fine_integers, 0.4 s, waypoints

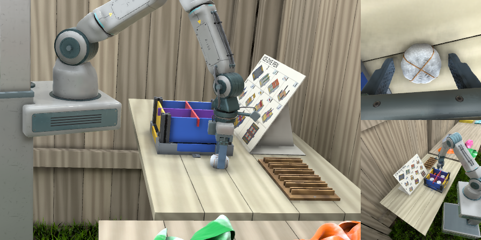R 367 -405 24, 0 1 -100, -50 -87 -1, 77. Base. Camera -481 -1554 544, 50 82 -28, 86 -50 8
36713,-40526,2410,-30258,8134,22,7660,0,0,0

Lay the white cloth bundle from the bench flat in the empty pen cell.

36718,-40546,3185,-30261,8130,21,4230,0,1,-2
